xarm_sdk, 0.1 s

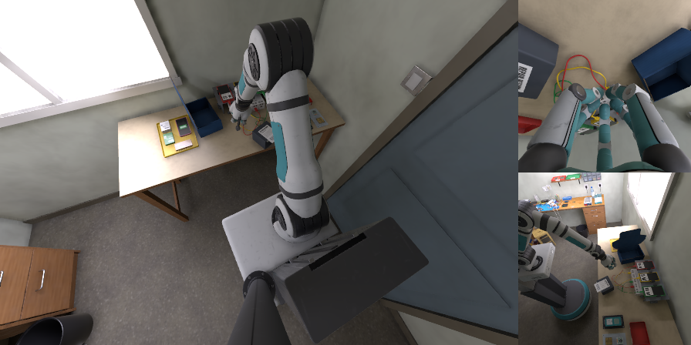R 678 -56 1001, 45 -1 -89, 89 7 45, 16, tips 0 -16 146, 16 -5 146, 10 13 146, -9 13 146, -15 -5 146. Base. Camera 0 158 1696, 41 -21 -89, -44 -90 0
arm.set_servo_cartesian([677.5, -56.0, 1000.8, 153.1, 2.4, 93.0])
arm.set_gripper_position(87)
arm.move_thumb(0.0, -15.9, 146.3)
arm.move_index(15.5, -4.8, 146.1)
arm.move_middle(9.7, 13.4, 146.2)
arm.move_ring(-9.2, 12.7, 146.4)
arm.move_little(-14.7, -5.0, 146.4)
base.move(0.0, 0.0, 0.0)

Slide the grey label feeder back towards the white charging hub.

arm.set_servo_cartesian([625.6, -57.4, 979.5, 149.8, 2.5, 87.8])
arm.set_gripper_position(85)
arm.move_thumb(0.0, -15.9, 147.1)
arm.move_index(15.8, -5.5, 146.9)
arm.move_middle(9.7, 12.4, 146.2)
arm.move_ring(-9.5, 12.5, 147.2)
arm.move_little(-15.0, -4.5, 147.3)
base.move(-0.1, 0.0, 0.0)
